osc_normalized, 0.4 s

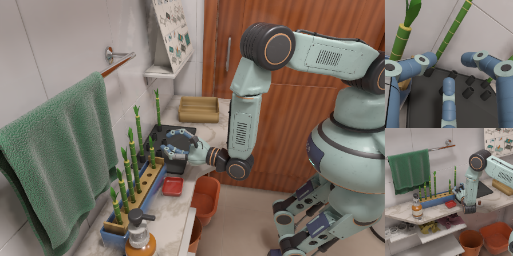R 579 95 120, 95 -31 1, -31 -95 0, 36, tips 0 -26 147, 22 13 146, -23 13 147. Base. Camera 420 768 594, 10 -85 -51, -99 -12 1

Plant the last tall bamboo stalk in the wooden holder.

[0.215, -0.190, 0.020, 0.004, 0.003, 0.401, 0.49, 0.000, 0.000, 0.000, 0.000, 0.000, 0.000, 0.000, 0.000, 0.000, 0.000, 0.000, 0.000]
